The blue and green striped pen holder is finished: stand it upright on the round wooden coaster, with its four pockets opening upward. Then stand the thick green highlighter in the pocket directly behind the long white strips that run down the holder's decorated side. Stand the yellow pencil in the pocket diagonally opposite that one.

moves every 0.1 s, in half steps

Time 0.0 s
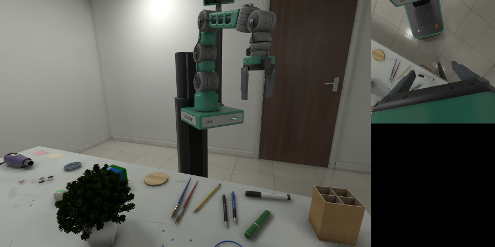C514 R572523426500600500593500538110e535430508

R500500500500500500496
R486502497
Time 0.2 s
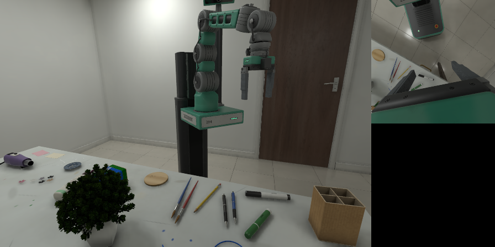C514 R572523426500600500593500538110e535430508

R463506490
R430512482500504500500
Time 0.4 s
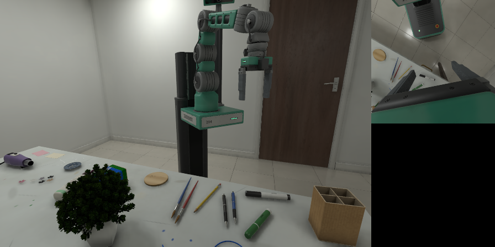C514 R568523425500600500593500538106e535430508

R398518475500506500500
R381522470502510501500
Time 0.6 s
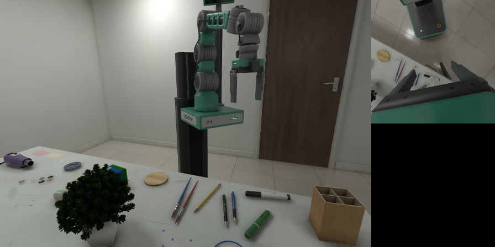C514 R558525423501600500593499536106e534430508

R373526467502512501500
R375530468502516501500
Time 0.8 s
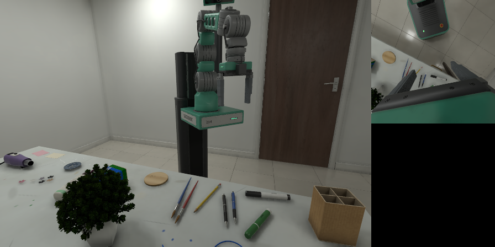C514 R546528420501600501595499531106e533430507

R375532468502520501500
R375534468502522501500
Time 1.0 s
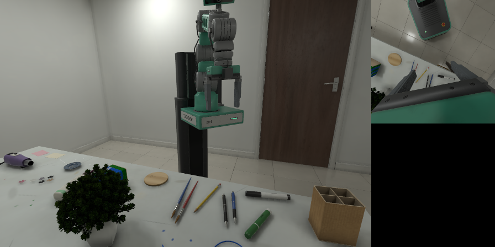C514 R534531417502600502597498525106e532431504

R375536468502522501500
R375538468502522501500
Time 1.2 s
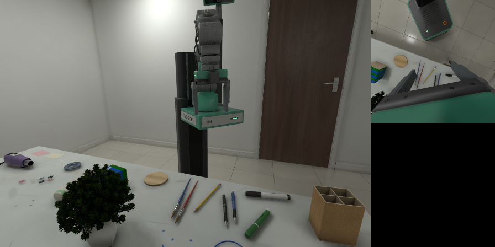C514 R522534414502600503598497518106e530432499

R375538468502522501500
R377540469502522501500
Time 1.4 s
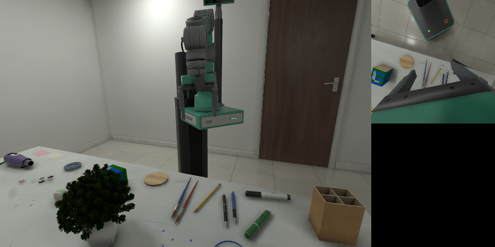C514 R511538411503600504599497511106e527433494

R375542468501522503500
R377544469501522503500
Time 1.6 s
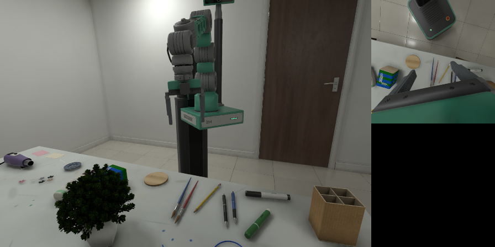C514 R499542409503600504600497504106e523436488

R378544467501522503500
R378546467504524501500
